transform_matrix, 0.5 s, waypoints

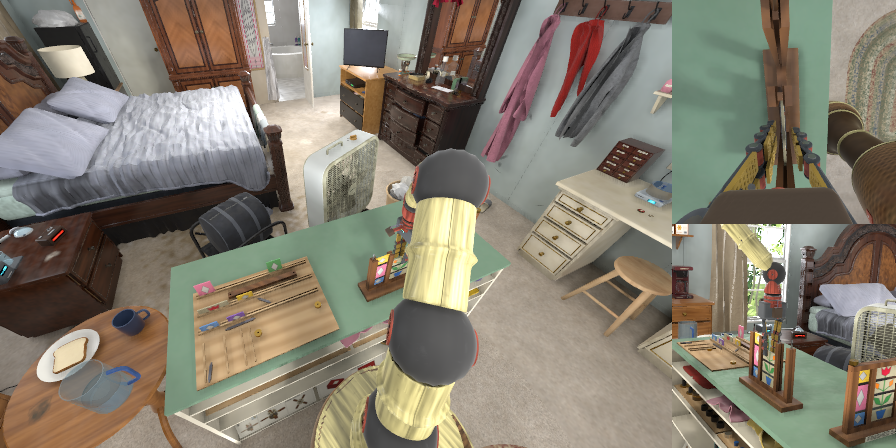R 376 -465 172, 0 0 -100, -96 27 0, 24. Base. Camera 40 134 954, 56 -45 -69, -63 -78 0
matrix: -0.267 -0.964 -0.001 0.376 -0.964 0.267 -0.003 -0.465 0.003 0.001 -1.000 0.172; gripper: 0.024
base: 0.000 0.000 0.000

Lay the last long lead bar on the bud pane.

matrix: -0.259 -0.966 -0.002 0.376 -0.966 0.259 -0.003 -0.464 0.003 0.001 -1.000 0.267; gripper: 0.064
